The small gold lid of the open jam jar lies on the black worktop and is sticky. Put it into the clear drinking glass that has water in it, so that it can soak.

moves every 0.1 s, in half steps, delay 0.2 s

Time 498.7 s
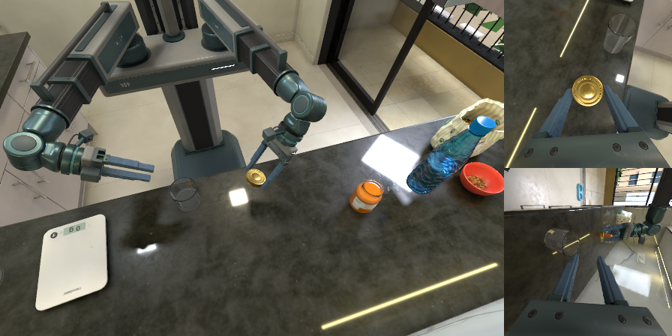C556 R437631337586550509550413506036e384599356 L498649344446579472442489581059e520599384

R510500503499500502500 L409476493487532511500
R509502504 L409476493489532512500
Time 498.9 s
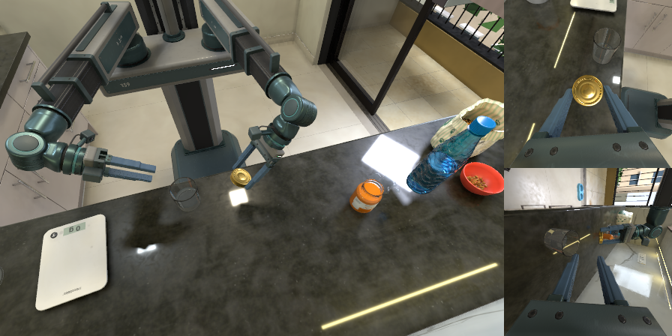C556 R438631337586551509550414506036e385599356 L488647343439576475453491588059e515599381

R509502504499500502500 L409476493489532512500
R510500503 L411474493489532512500
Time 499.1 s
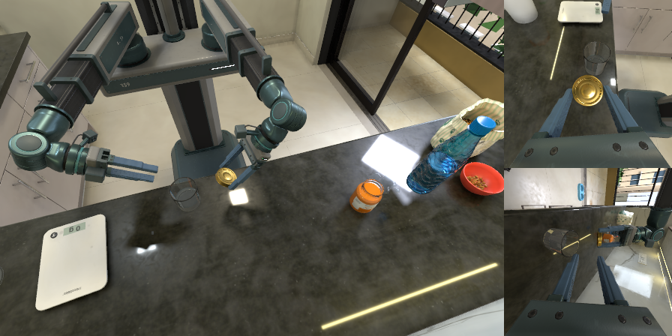C556 R440631337585551509551414506036e386599356 L478644342434572480465493593059e510599378

R508500502499500502500 L413476494489528512500
R510502503 L413480492489524510500
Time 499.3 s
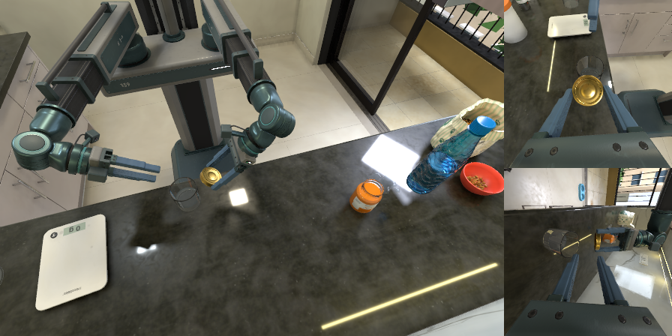C556 R441632337585552509552415506036e387599357 L468642340429569486477496597059e504599374

R508500502499500502500 L427486493494516507500
R505500503 L448492495
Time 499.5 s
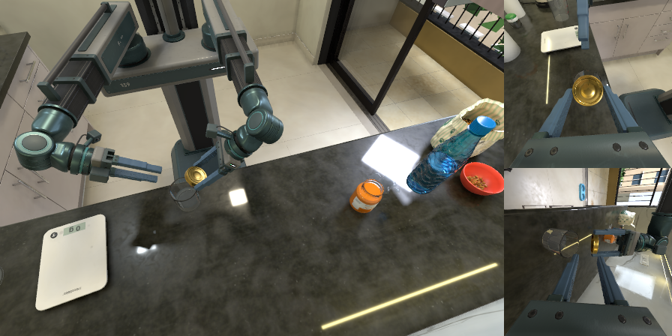C556 R442632337584553509552415506036e388599357 L458640339425566490487500599059e498599370

R503498503 L471496499
hold
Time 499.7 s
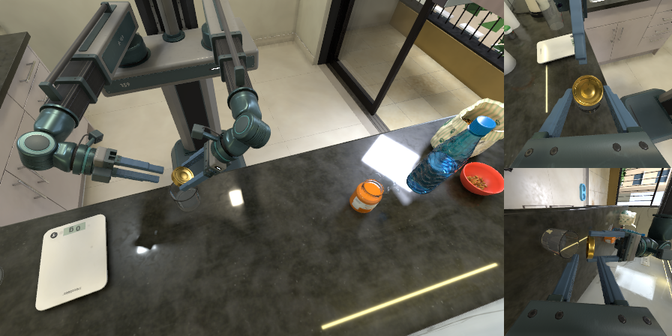C556 R442632337584553509553415506036e389599357 L452640338424565492489500599059e493599368

L499498502
hold
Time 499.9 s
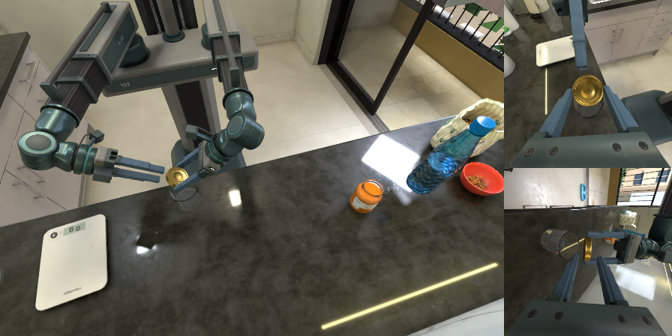C556 R443632337584553509553415506036e389599357 L450640339424565492489500599059e492599369

hold
hold
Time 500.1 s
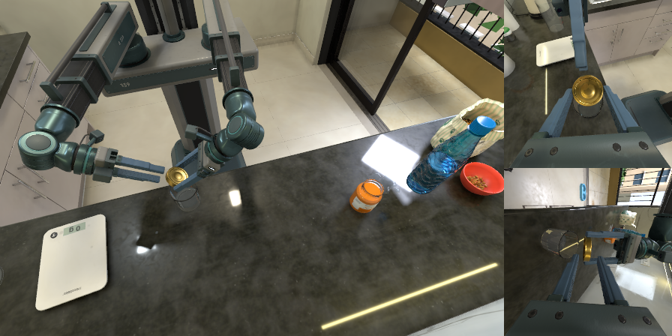C556 R443632337584553509553415506036e389599357 L450640338424565492489500599059e492599369

hold
R499496504
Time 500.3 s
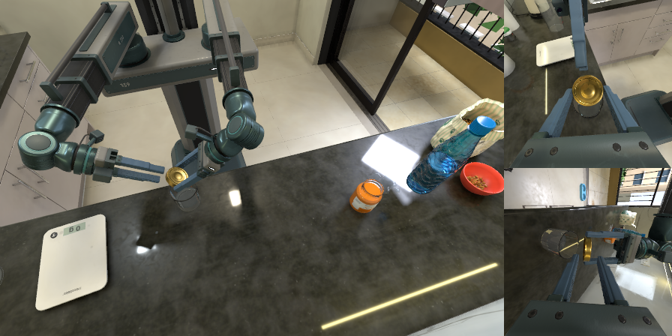C556 R443632337584553509553415506036e389599357 L450640338424565492489500599059e492599369

hold
hold
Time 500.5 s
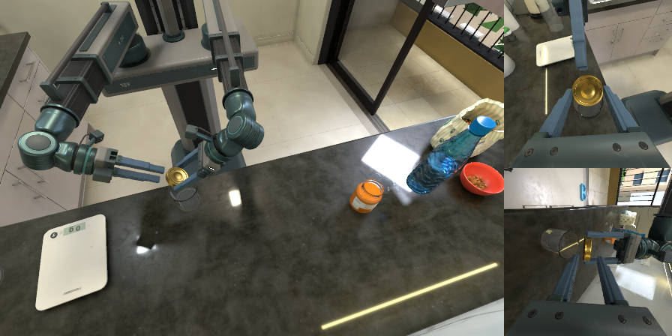C556 R442632337584553509553415506036e389599357 L450640338424565492489500599059e492599369

R514506508498500506500
R527516513499500510500
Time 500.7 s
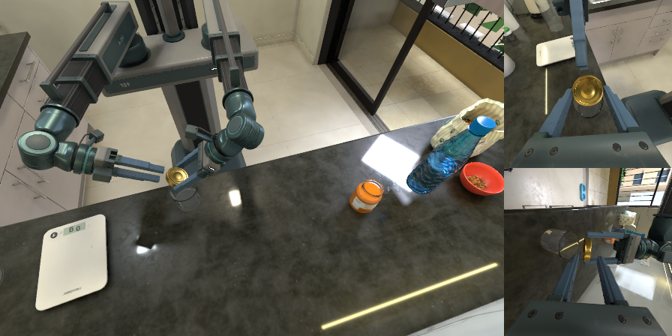C556 R442632337584553509553415506036e389599357 L450640338424565492489500599059e492599369

R529514514499502510500
R522510510498500508500
